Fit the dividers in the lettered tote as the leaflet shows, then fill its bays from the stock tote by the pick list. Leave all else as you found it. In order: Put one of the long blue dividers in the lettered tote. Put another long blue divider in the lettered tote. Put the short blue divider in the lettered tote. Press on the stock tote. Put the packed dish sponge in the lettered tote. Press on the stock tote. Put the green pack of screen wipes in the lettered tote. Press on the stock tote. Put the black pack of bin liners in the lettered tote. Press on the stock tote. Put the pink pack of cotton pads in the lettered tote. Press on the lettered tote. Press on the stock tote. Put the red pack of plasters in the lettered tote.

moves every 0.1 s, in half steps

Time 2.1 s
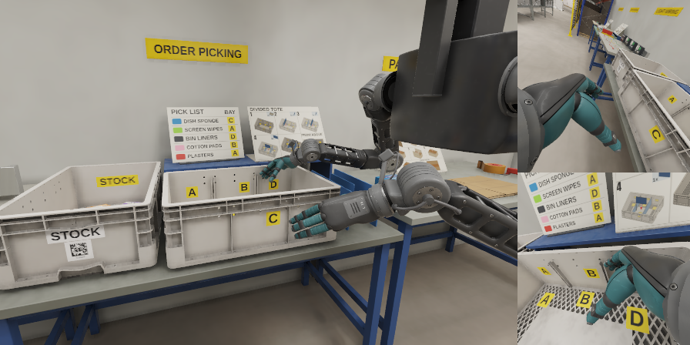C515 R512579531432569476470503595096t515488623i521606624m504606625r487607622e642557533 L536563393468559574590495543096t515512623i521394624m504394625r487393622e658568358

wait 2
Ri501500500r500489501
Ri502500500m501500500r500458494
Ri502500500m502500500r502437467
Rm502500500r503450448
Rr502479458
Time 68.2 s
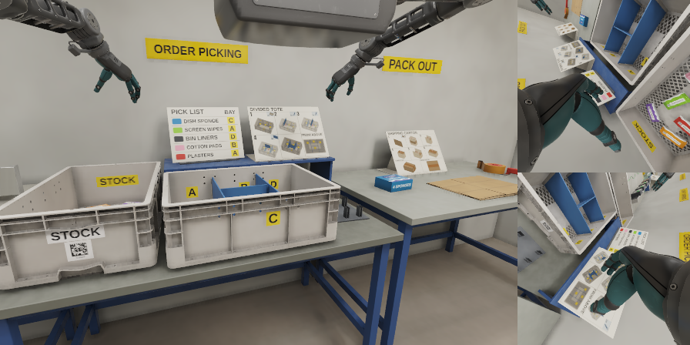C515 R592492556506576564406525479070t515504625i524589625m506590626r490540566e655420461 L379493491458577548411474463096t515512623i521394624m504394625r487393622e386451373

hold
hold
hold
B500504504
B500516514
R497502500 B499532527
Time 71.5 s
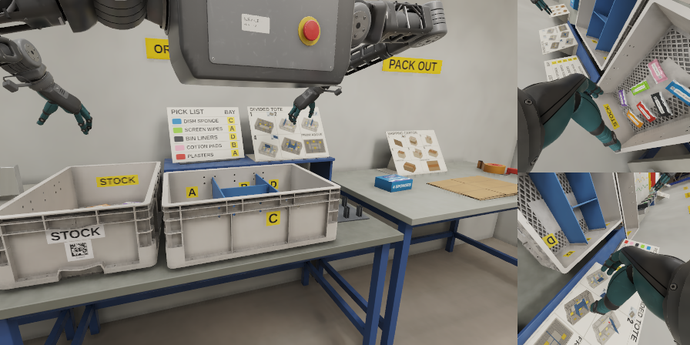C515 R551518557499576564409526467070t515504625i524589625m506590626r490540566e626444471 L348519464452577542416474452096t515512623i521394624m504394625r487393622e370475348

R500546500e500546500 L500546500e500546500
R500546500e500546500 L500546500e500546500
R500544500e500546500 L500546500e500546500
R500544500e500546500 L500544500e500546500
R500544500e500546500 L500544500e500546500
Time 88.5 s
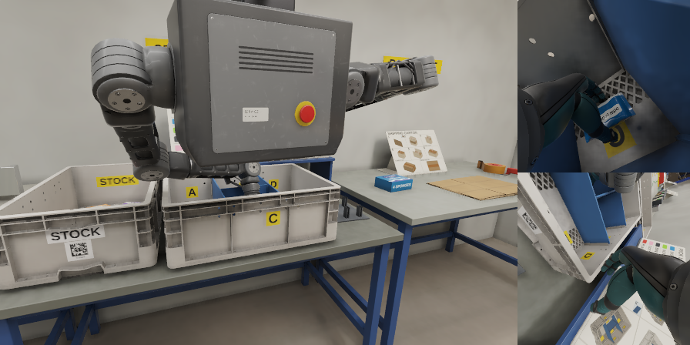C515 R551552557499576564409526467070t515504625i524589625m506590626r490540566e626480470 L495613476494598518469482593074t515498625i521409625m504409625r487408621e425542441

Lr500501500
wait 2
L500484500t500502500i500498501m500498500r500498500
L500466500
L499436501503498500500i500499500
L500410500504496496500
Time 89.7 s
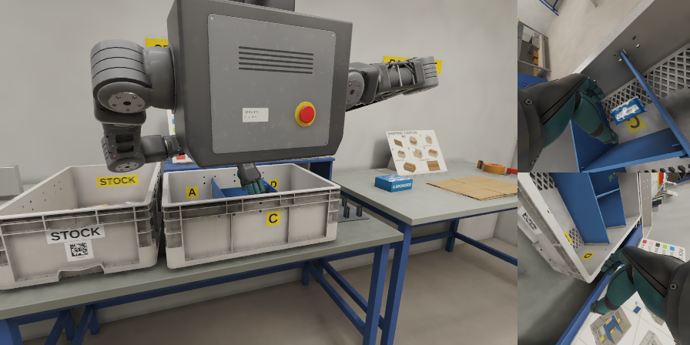C515 R551552557498576564409526467070t515504625i524589625m506590626r490540566e626480470 L495579477507593536455471585078t515500625i521407625m504407625r487406621e407535439

L472412517525484474500
L460416526525484477500
L449422534527484479500
L436432544527482484500
L424444551527480490500
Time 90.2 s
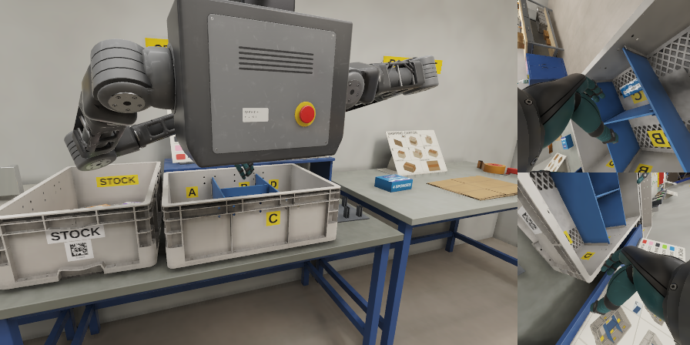C515 R551552557498576564409526467070t515504625i524589625m506590626r490540566e626480470 L482555486517577561435462566078t515500625i521407625m504407625r487406621e390531429

L414458552528480491500
L408474552528480491500
L403486550527478493500
L400494547525478494500
L397500541520478497500
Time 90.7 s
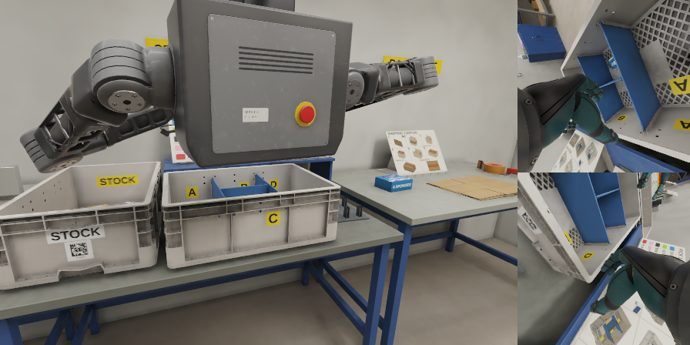C515 R551552557498576564409526467070t515504625i524589625m506590626r490540566e626480470 L456549500508560580422454542078t515500625i521407625m504407625r487406621e377528412

L395502537510476501500
L394502533504474504500
L394500530500474506500
L391502521500474506500
L391500516499474504500
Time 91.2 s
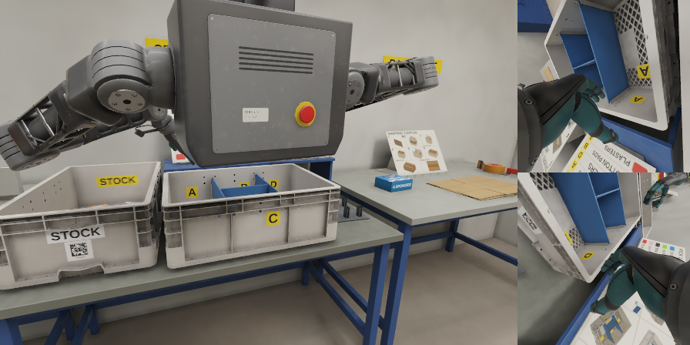C515 R551552557498576564409526467070t515504625i524589625m506590626r490540566e626480470 L427550508487557581416450522078t515500625i521407625m504407625r487406621e371524402

L390500509493476501500
L390498506489478497500
L387500500483478494500
L387502495480478492500
L388510490479478490500
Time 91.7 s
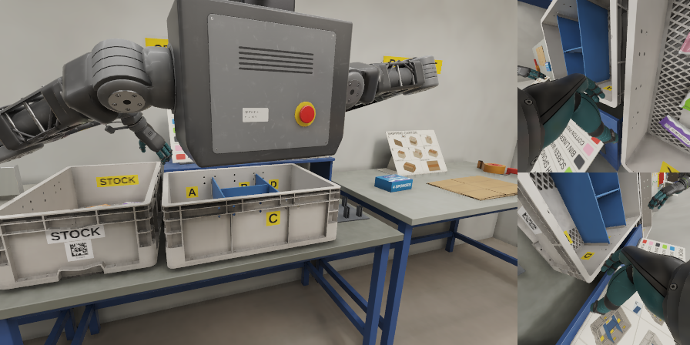C515 R551552557498576564409526467070t515504625i524589625m506590626r490540566e626480470 L397550508475569568411456511078t515500625i521407625m504407625r487406621e367519395

L392520486480480489500
L397536482479480487500
L402550479479480484500e497496492
L414566479480482480500
L426580480483482477500
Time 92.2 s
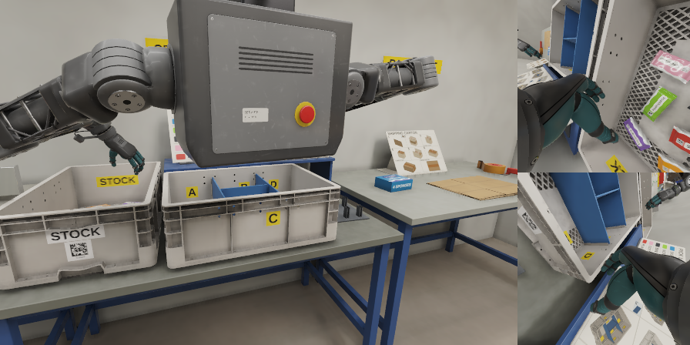C515 R551552557498576564409526467070t515504625i524589625m506590626r490540566e626480470 L371563502477583550404472502078t515500625i521407625m504407625r487406621e366518393

L445594485483482475500
L460602489483482475500
L475608494483482475500
L486612497484484479500
L496610499489490486500
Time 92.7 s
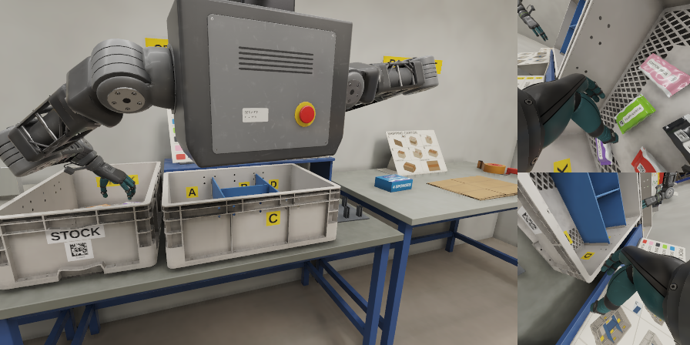C515 R551552557499576565409526467070t515504625i524589625m506590626r490540566e626480470 L364591500490593534401493490078t515500625i521407625m504407625r487406621e372527401

L499602499
L499578499499498499500e523520523
L499548499e511510514
L499520501e504504507
Le501502501
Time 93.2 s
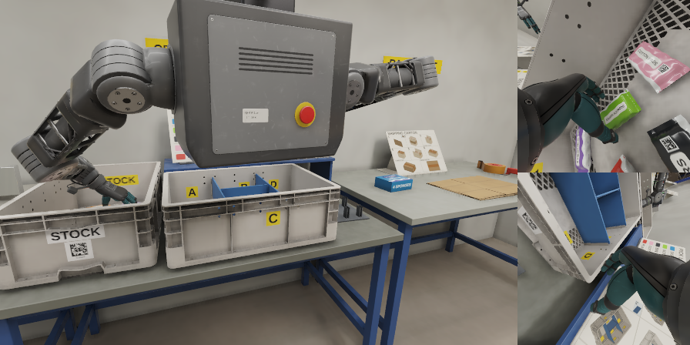C515 R551552557499576564409526467070t515504625i524589625m506590626r490540566e626480470 L364606499492594533401495489078t515500625i521407625m504407625r487406621e377532407

hold
L500500500
L500502500
L500508500501502499500
L501516501501504496500
L503532503501504493500
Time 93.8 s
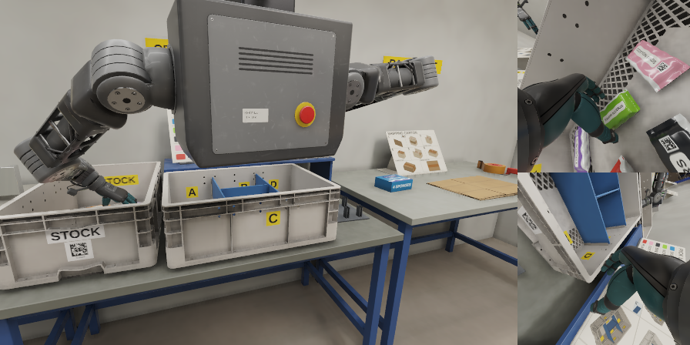C515 R551552557499576564409526467070t515504625i524589625m506590626r490540566e626480470 L364608499493594534401496490078t515500625i521407625m504407625r487406621e378533408

L503542503501504493500
L503540500500504494500
L501530499
hold
hold
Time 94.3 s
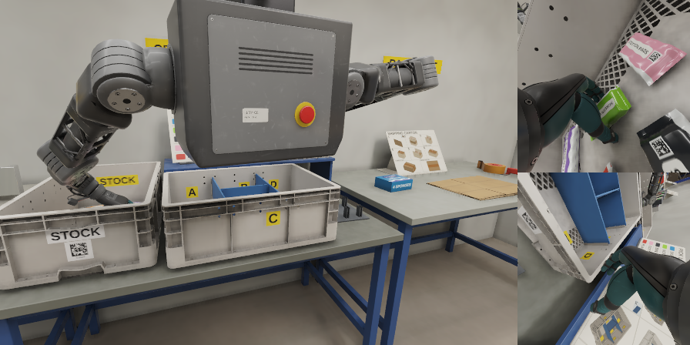C515 R551552557499576565409526467070t515504625i524589625m506590626r490540566e626480470 L364615500498594534400501493079t515500625i521406625m504407625r487406621e384534416

L501506499t500490500i500513501m500512500r500513500
hold
Lt500491499i501513500m500512499r500512500
Lt501492500i501511500m500511500r500506500
Lt500491500i501511500m500505500r500505500
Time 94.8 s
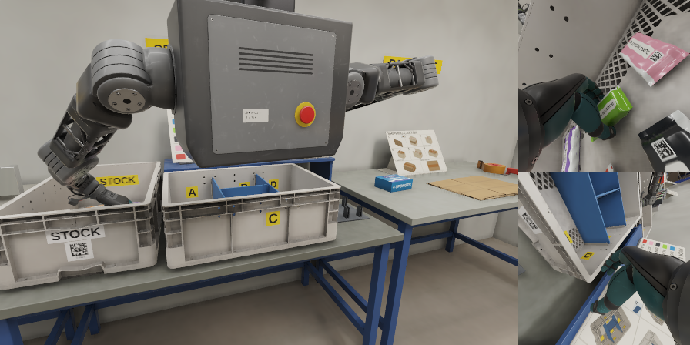C515 R551552557499576565409526467070t515504625i524589625m506590626r490540566e626480470 L365615500499594534400502493056t515489624i520414625m504422625r487421621e384534416

Lt500491500i501512500m500505500r500505500
Lt500502500i501508500m500501500r500503500
Lt501497500i501504500m500504500r500503500
Lt501490498i501506499m500506499r500503500
Lt501484497i500508499m500507498
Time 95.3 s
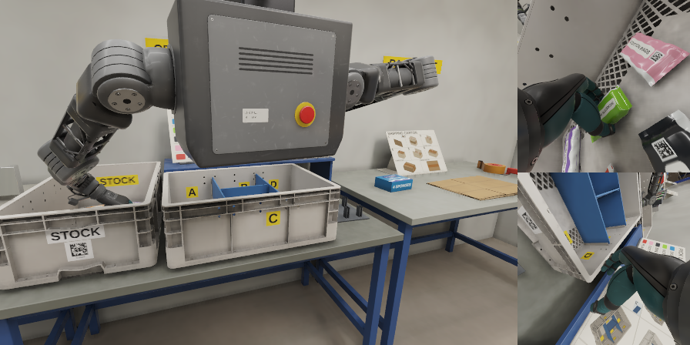C515 R551552557499576565409526467070t515504625i524589625m506590626r490540566e626480470 L365615500499594534400502493049t515485625i520418625m504426626r487426621e384535416

L497502497t501486497i500510499m500507498r500503500
L497490497500500503500t500489499i500509500m501507499r500504500
L497468497t500492499i501508500m501507499r500504500
L497444500t500495500i501504500r500505500
L499440501t499500500i500501500m500505500r500505500
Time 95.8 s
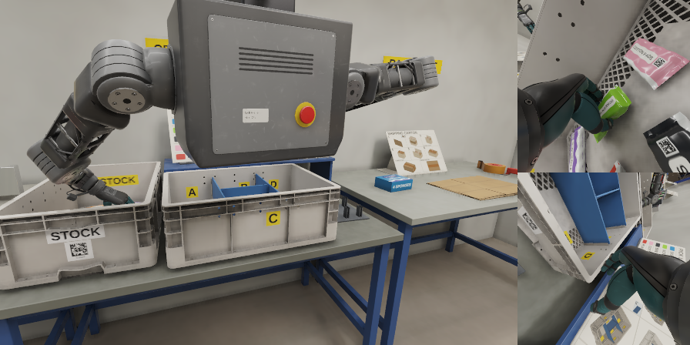C515 R551552557498576564409526467070t515504625i524589625m506590626r490540566e626480470 L364609500498594534400500492030t516474624i521428625m504432625r487431622e380534411

L500454500t499500500
L501472499r500503500
Lm500504499
Lt499497500
Lt499498500
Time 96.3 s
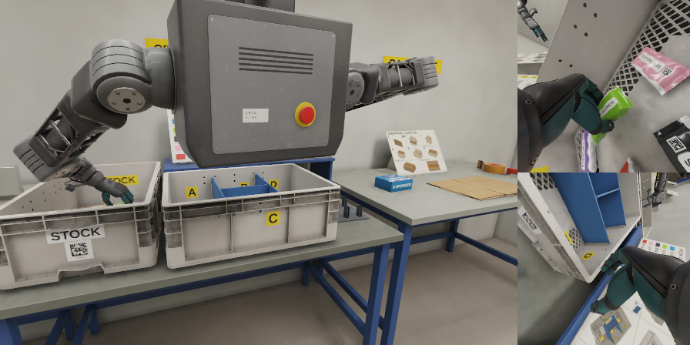C515 R551552557499576564409526467070t515504625i524589625m506590626r490540566e626480470 L365602500498594534400500492033t516478624i520428625m504433626r487434622e378532408

Li501500500
Lr500502500
Lt499497499i500499500
hold
L500492500500498500500t499498500
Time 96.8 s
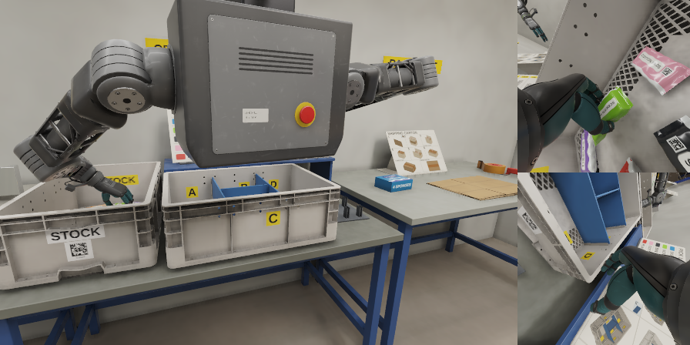C515 R551552557499576564409526467070t515504625i524589625m506590626r490540566e626480470 L365602500498594534400500492035t516480624i521427625m504434626r487435622e378532408

L500476500499492499500e487490487
L499450501493486496500e483480480
L500420503490478493500e474472475
L503398503489472492500e470468468
L507388501489470492500e470464465
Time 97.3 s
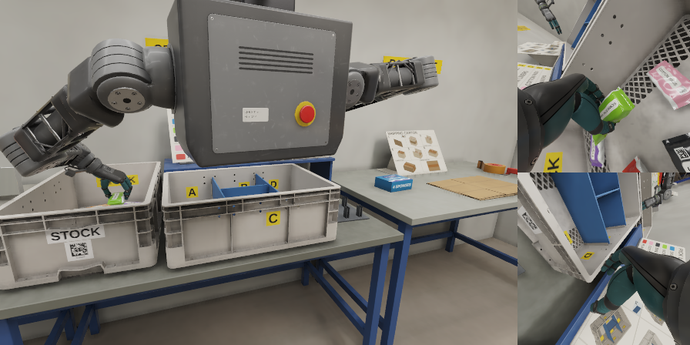C515 R551552557498576565409526467070t515504625i524589625m506590626r490540566e626480470 L365587500497596528403503477036t516481625i521426625m504434626r487436622e372527402

L517388503489468492500e473464468
L530390504487468493500
L547396504487466493500
L565408503487466493500
L582424503487466493500
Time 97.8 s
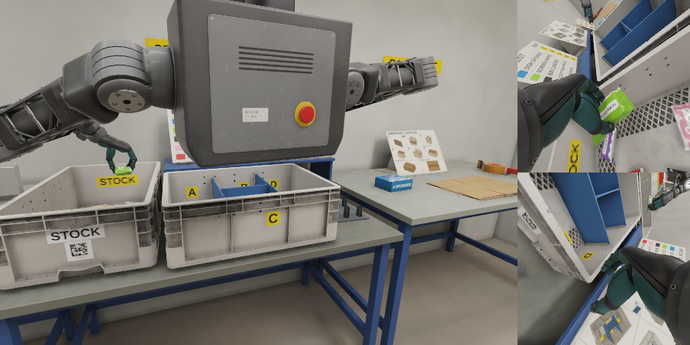C515 R551552557498576564409526467070t515504625i524589625m506590626r490540566e626480470 L375559500496599516414505449036t516481625i521426625m504434626r487436622e367518394

L596440503486468494500
L606460504487468496500
L612476504487466496500e499490510
L615492501487466499500
L615502501487466499500
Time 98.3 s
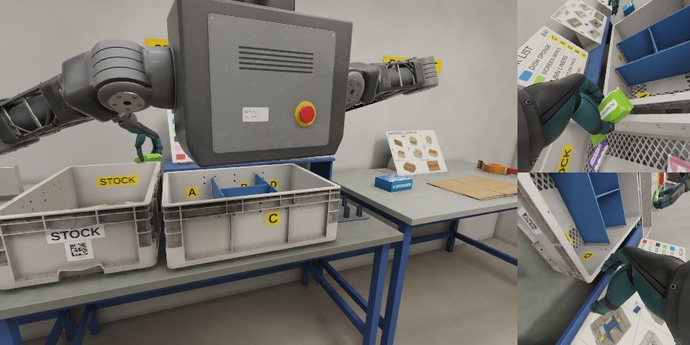C515 R551552557499576564409526467070t515504625i524589625m506590626r490540566e626480470 L402550500496600503433499426036t516481625i521426625m504434626r487436622e366515396

L613518503487466499500
L609534501489466500500
L600550501487466501500
L588568503487466501500
L571586503489466503500
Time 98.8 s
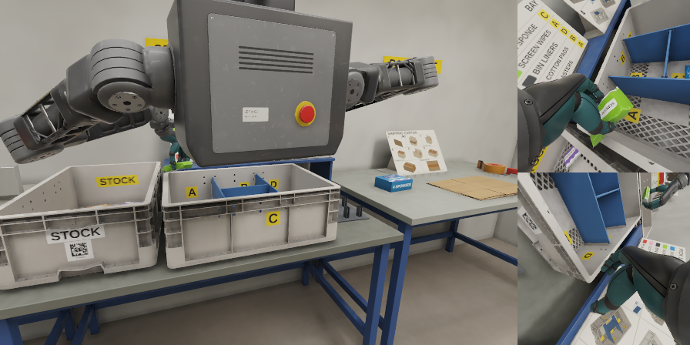C515 R551552557499576564409526467070t515504625i524589625m506590626r490540566e626480470 L427558500496600492456491411036t516481625i521426625m504434626r487436622e372522407

L555600501487466504500
L537606500490472504500
L523610500493480504500e530540510
L511614500496488501500e525538500
L504614499e523538494
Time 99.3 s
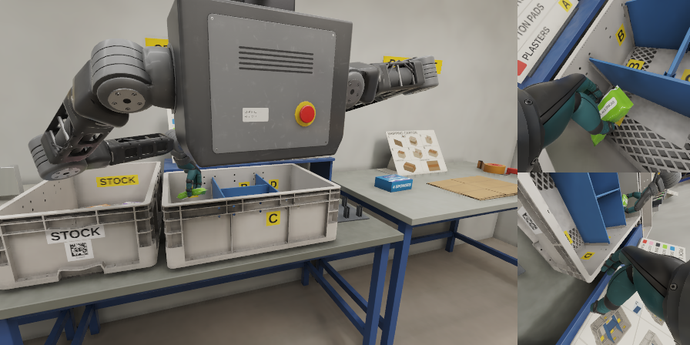C515 R551552557499576564409526467070t515504625i524589625m506590626r490540566e626480470 L438588500496598481480481404036t516481625i521426625m504434626r487436622e381534412

L501608499e523536491
L500598497e521530493
L500578500
L500554500
L499530501501500501500t500498500i500498501m500499500r500498500
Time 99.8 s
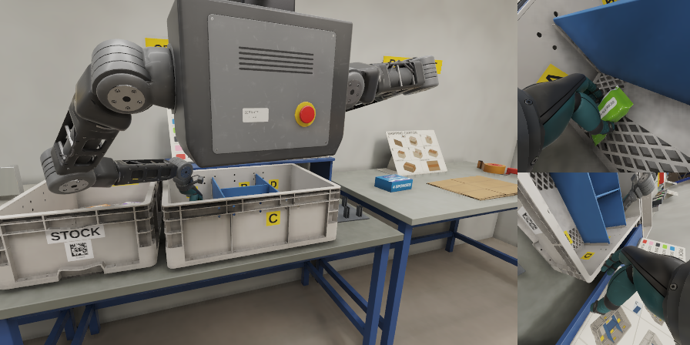C515 R551552557499576565409526467070t515504625i524589625m506590626r490540566e626480470 L439611500497598481481481404036t516481625i521426625m504434626r487436622e386541411

L500512500t499506500i500492501m500490501r500488501
L500504500t499514499i500486500m500483500r500481501
L500500500t499515499i500486499m500483499r500477499
Lm500484499
Lr500491499
